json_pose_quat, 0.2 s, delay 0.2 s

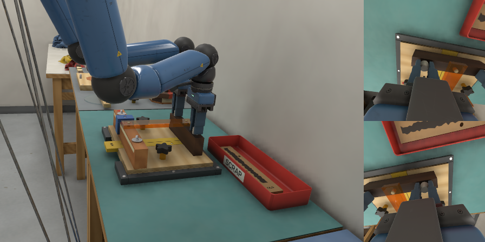R 488 -112 980, 0 0 -100, -21 -98 0, 21. L 523 55 980, 0 0 -100, -22 -98 0, 21. Base. Camera -86 -839 1326, 55 77 -33, 83 -55 10
{"right": {"position": [0.488, -0.112, 0.980], "rotation": [0.001, 0.994, -0.108, 0.001], "gripper": 0.021}, "left": {"position": [0.523, 0.055, 0.980], "rotation": [0.001, -0.994, 0.109, 0.000], "gripper": 0.021}, "base": [0.000, 0.000, 0.000]}

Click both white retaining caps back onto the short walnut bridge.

{"right": {"position": [0.488, -0.113, 0.962], "rotation": [0.001, 0.994, -0.108, 0.000], "gripper": 0.012}, "left": {"position": [0.523, 0.056, 0.962], "rotation": [0.002, -0.994, 0.109, 0.001], "gripper": 0.012}}
